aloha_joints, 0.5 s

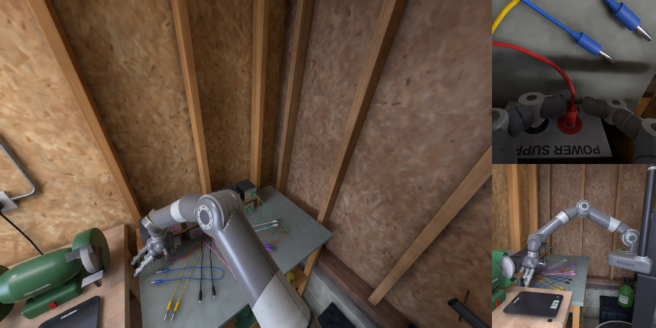R joints -29 56 25 77 -39 49 -74, 561 504 40, 10 16 -98, -52 85 9, 17, tips 0 -21 158, 30 124 157, 0 19 160, -30 124 157. Torso joints 752. Base. Camera 31 148 846, 86 -9 -50, -11 -99 0
[-0.506, 0.978, 0.428, 1.342, -0.674, 0.849, -1.294, 0.11, 0.000, -0.021, 0.158, 0.030, 0.124, 0.157, 0.000, 0.019, 0.160, -0.030, 0.124, 0.157, 0.752, 0.000, 0.000, 0.000]

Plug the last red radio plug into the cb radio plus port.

[-0.276, 0.876, 0.562, 1.559, -0.685, 0.833, -1.673, 0.11, 0.000, -0.021, 0.158, 0.030, 0.125, 0.157, 0.000, 0.019, 0.160, -0.030, 0.124, 0.157, 0.751, 0.000, 0.000, 0.000]
